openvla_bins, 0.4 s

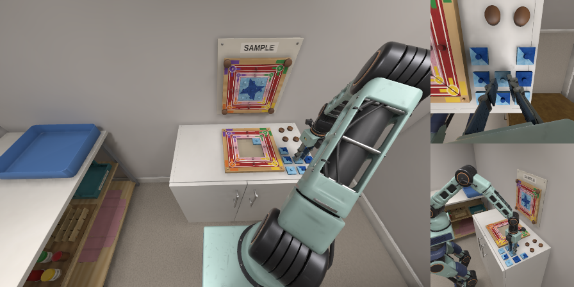R 441 67 812, 0 65 76, 96 -21 18, 28. Base. Camera 1509, 0 -63 -77

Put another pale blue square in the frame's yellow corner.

128 131 132 128 128 128 51 128 128 128
